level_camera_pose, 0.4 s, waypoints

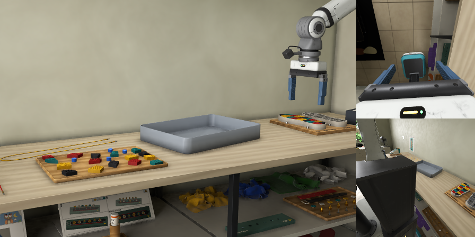R 413 207 1439, 0 100 0, -54 0 84, 110. Base. Camera 492, 0 19 98, 100 -1 0
R603552610500600500446500584110 B500500500

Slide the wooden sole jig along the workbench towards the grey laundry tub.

R603552610500600500445500584110 B465500477
